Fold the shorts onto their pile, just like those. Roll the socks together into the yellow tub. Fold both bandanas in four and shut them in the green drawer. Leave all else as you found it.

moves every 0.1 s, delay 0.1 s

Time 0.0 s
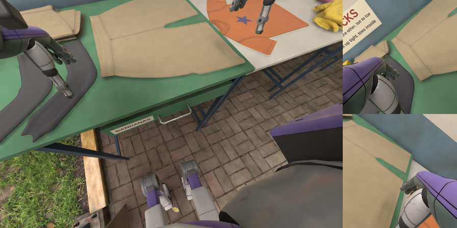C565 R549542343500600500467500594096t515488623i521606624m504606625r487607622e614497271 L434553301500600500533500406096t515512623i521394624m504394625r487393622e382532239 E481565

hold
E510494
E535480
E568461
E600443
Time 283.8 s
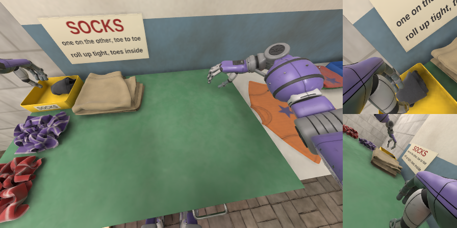C555 R550590358464593509410463523041t515519624i521575625m504575625r487576622e590561279 L352583352499600510511510401030t514475624i521431625m504431625r487430622e377526254 E500555

hold
hold
hold
E508499
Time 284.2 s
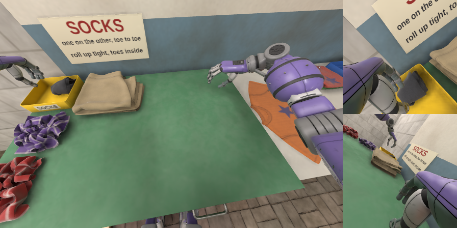C555 R550590358464593509410463523041t515519624i521575625m504575625r487576622e590561279 L352580350499600509510509401031t514476624i521430625m504430625r487430622e376525252 E500555

E530497
E562494
L500500500 E595491
E620489
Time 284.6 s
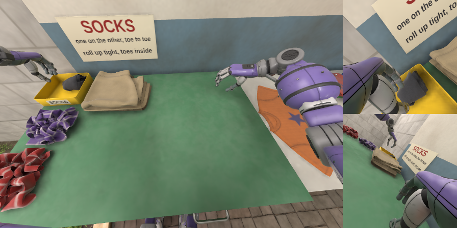C554 R564590351465593513413463533041t515519624i521575625m504575625r487576622e595561268 L366580365500600509499509400032t514476624i521430625m504430625r487430622e379525265 E506554

E634488
E632488
E616490
E587492
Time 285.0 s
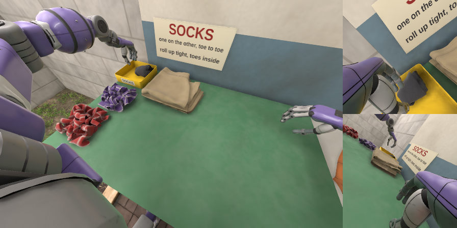C551 R617591298477593529443463573041t515519624i521575625m504575625r487576622e600562211 L455581413504600508448509415032t514476624i521430625m504430625r487430622e414526321 E537552

E551495
hold
hold
hold
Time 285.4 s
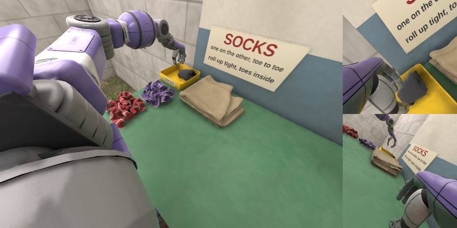C550 R631592260487593535467463587041t515519624i521575625m504575625r487576622e590563181 L511581417507600506425509435032t514476624i521430625m504430625r487430622e444527341 E555550

hold
hold
hold
R480497505t500499500 L489493495499504501500t501501500i500498500m500498500r500498500
R460494510499501500500i500501500m500501500r500501500 L478486489498508502500t501502500m500497500r500497500
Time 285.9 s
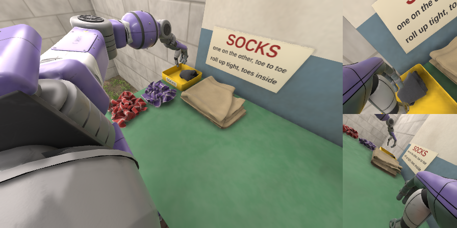C550 R631592259487593535468463587041t515519624i521575625m504575625r487576622e589563181 L512581417506600506424508436032t514476624i521430625m504430625r487430622e445527342 E555550

R453492510 L473484487498509503500t500503500i500497500r500497500
R453492511499501500500t500499500 L474485487498509503500m500498500r500498500
R453493513499500500500 L475487488498510503500t500503500i500498500m500498500r500497500
R454494514499500500500t500499500 L475487488498510503500i500498500m500498500
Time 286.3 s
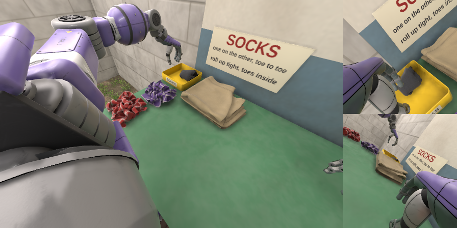C550 R611589264488594533469465588043t515518624i521576625m504576626r487576622e585568171 L500575411503600503416504447038t515479624i521427625m504427625r487427622e437526339 E555550

R455494514499500500500 L475489487498509503500t500503500i500497500m500497500r500497499
R456494514499501500500t500499500i500501500m500501500r500501500 L475492487498509503500
R457495515 L476494488498509503500t500503500i500497500m500497500r500497500
R459496515499500500500e500503505 L477496488498509503500
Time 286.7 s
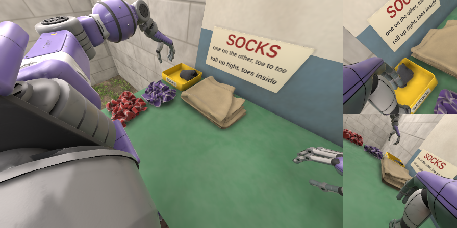C550 R591586270490594531469467589045t515517624i521577625m504577626r487577622e583570168 L489570406499600500409499459044t515482624i521424625m504424625r487423621e430526336 E555550

R458496517499500500500 L477498487498509503500t500502500
R459496517t500499500i500501500m500501500r500501500 L476500487498509503500t500502500i500498500m500498500r500498500
R460498518499501500500 L476500487499509503500
R461499519 L477500487499509503500t500502500
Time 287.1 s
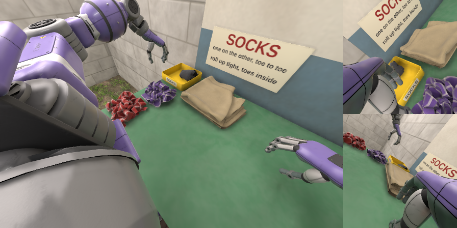C550 R573584277490595530470468590046t515516624i521577625m504577626r487578622e583572172 L478569400494600499404494472049t515485624i521421625m504421625r487421622e424527333 E555550

R462499520499501500500 L477501487499509503500
R462499521499501499500t500499500r500501500 L477501487499509503500t500502500i500499500m500499500r501499500
R464499520499501499500e498505517 L478501487500509502500e490507492
R464500520498501500500i500501500m500501500e492508532 L478502487500509502500i500498500m500498500r500498500
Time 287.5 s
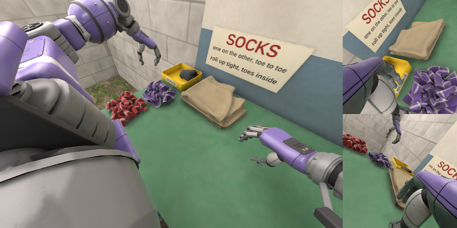C550 R556584286491596528471470591047t515516624i521578625m504578626r487579622e581576184 L468569394490600500401490486052t515487624i521420625m504420625r488420622e419528329 E555550

R464500521 L479502487499509503500
R463501521498501500500r500501500 L478503487499509504500t500502500i500498500r500498500
R465499521499501499500t500499500 L478502487499509503500m500499500r500499500
R465500522499501499500i500501500 L478503487499509503500m500499500r500499500
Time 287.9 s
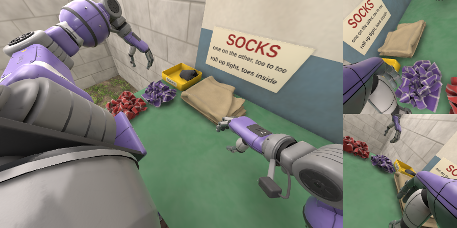C550 R540584296492596525473473592048t515515624i521578625m504579626r487579622e577580199 L458570389486599501401486500055t514488624i521418625m504418625r488418622e415532326 E555550

R465500523498501499500 L479503487499509503500m500499500
R465499523m500501500 L481503488499508502500
R465499524499501500500 L488503492499505501500
R467500524499501500500t500499500i500501500r500501500 L496501497
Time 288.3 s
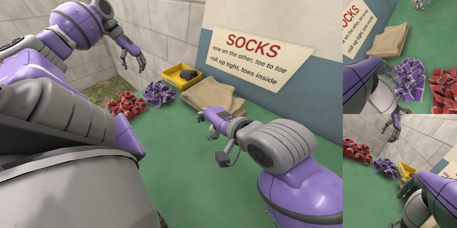C550 R525584306493597523473476593050t515515624i521579625m504579626r487580622e569581215 L449572383483599502402483512056t514489624i521418625m504418625r488417622e411534322 E555550

R467500525499501499500e482493533
R468500524498501499500m500501500e490484533
R468499526e494476533 Le499497500
R471499525499501500500e494475530
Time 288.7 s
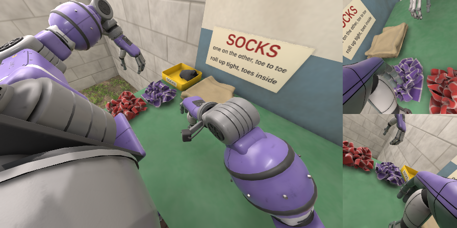C550 R510584316494598520475479594051t514514624i521580625m504580626r487580622e562577230 L449572383483599502402483513056t514489624i521418625m504417625r487417622e410534322 E555550

R482500515e496484518
hold
hold
hold
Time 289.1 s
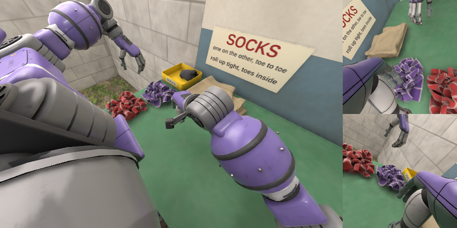C550 R504584322495598520475480595051t514514624i521580625m503580626r487580622e560570238 L449572383483599502402483513056t514489624i521418625m504417625r487417622e410533322 E555550

hold
hold
L502511499501506498500t501497500i500502500m500501500r500502500
L505521498502513496500t501492500i499504500m500502500r500504500
L506525497501515495500t500499500i500501500m500501500
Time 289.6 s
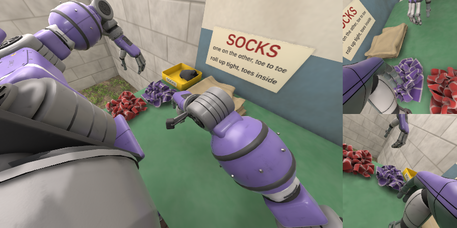C550 R504584322495598520475479595051t514514624i521580625m503580626r487580622e561571238 L450573383484599503403484516056t515488624i521418625m504418625r487417622e410533322 E555550

L506524497501515494500t500492499i500505500m500504499r500504500
L506523498501515494500t500499500i500502500m500502500r500502500
L505522498501515494500t500498500m500501500r500504500
L504522498501515494500t501490499i500506500m500504500
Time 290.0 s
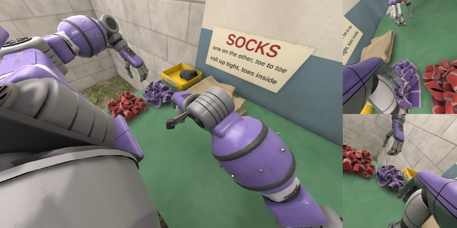C550 R504584322495598520475479595051t514514624i521580625m503580626r487580622e561571238 L452584382494600507408491538044t515481624i521423625m504421625r488422622e411533323 E555550

L504522498501515494500t500496500i500505500m500505500r500504500
L503521499501515495500t500499500i500504500m500505500r500503500
L503520499501514495500t499501500m499500500
L503520499501510497500t500494499i500504499m500501499
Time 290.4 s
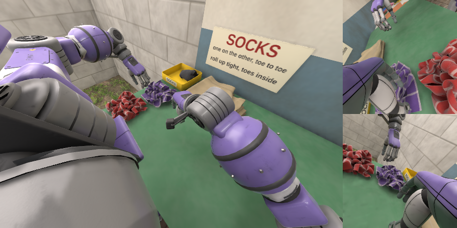C550 R504584322495598520475479595051t514514624i521580625m503580626r487580622e561571238 L455594381504600509419498558036t515477624i521428625m504426625r488426622e415533326 E555550

L503521499501506499500t500500501i500501500m500502500r500501500
L503520499500504500500t500499500i500501500m500501500
L502519499500503500500t500495499i500504500m500503500r500501500
L502517499500503500500t500502500i500499500m500502500
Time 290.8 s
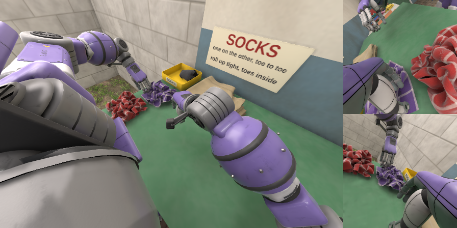C550 R504584322495598520475479595051t514514624i521580625m503580626r487580622e561571238 L456603381508599509426500567033t515476624i521430625m504427625r488428622e420532330 E555550

L501515499500504500500i500498500
L501512500
L500510500
L500507500
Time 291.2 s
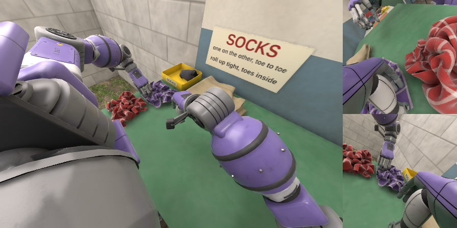C550 R504584322495598520475479595051t514514624i521580625m503580626r487580622e561571238 L457609380509599508429500570033t515477624i521429625m504429625r488428622e424532332 E555550

L499505500
hold
hold
R500500501 Li500500501
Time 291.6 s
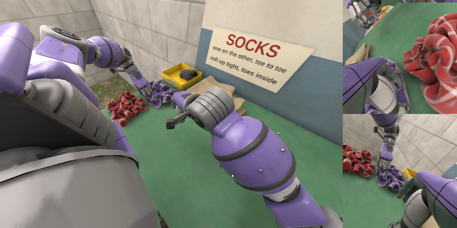C550 R504584322494598520475479595051t514514624i521580625m503580626r487580622e561571238 L457611381509599508429501570033t515477624i521429625m504429625r488428622e425532333 E555550

L500502500t500499500i500499500r500503500
Lt501489498i500504500m500502500r500505500
L500503500t502479495i500509498m500505499
Lt502479494i500511498m500506499r500503500
Lt501482494i500512497m500507498r500503500
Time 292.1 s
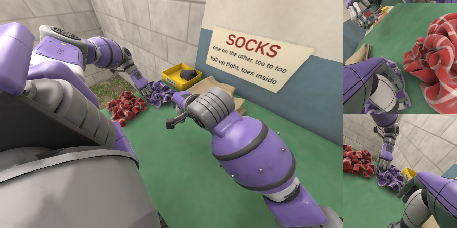C550 R504584322494598520475479595051t514514624i521580625m503580626r487580622e560571238 L457611380509599508429501570014t516462621i521435624m504433624r488433622e425532333 E555550

L500501500t500492498m500505499r500504500
Lt500495499i500506499m500504500r500504500
Lt500498499m500503500r500504500
L501501499t500498500r500504500
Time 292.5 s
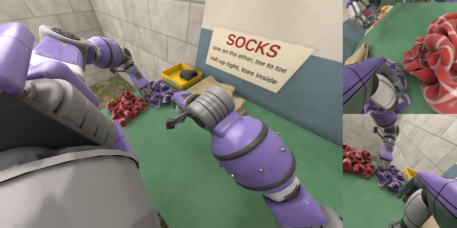C550 R504584322495598520475479595051t514514624i521580625m503580626r487580622e561571238 L457611380509599508429500570000t517454619i521440623m504439623r488438622e425532333 E555550

Lt500499500i500504499
Lt500500501i500503500m500500501r500502500
Lt500502501i500501500r500502500
Lt501496499i500504499m500502500
L500501499i500504499r500502500
Lt501489496i500508498m500504499
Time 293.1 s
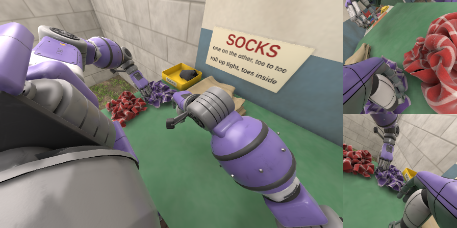C550 R504584322494598520475479595051t514514624i521580625m503580626r487580622e561571238 L457611380509599508429500570000t516456621i521442623m504441624r488442622e424532333 E555550

Lt502485494i499510497m500505499
Li499509497r500501500
L500501500i499510497m501504499r500502500
Lt503489495r500503500
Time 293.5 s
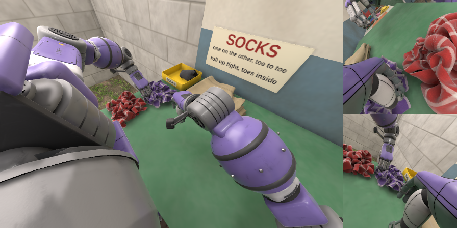C550 R504584322495598520475479595051t514514624i521580625m503580626r487580622e561571238 L457611380509599508429500570000t515451619i521444624m504445623r488443622e424532333 E555550

L501502499t503488494i499512496m500503499
Lt503486494m500504499r500502500
Li500512495
Lt504485493i500512495r500502500
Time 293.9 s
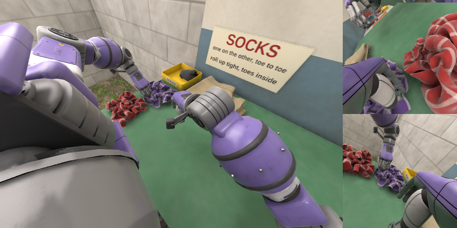C550 R504584322495598520475479595051t514514624i521580625m503580626r487580622e561571238 L457611380509599508429500570000t514451620i520445624m504447623r488446622e424532333 E555550

Li499513495m500504498
Lm500505498
hold
Lt504485493r500501500
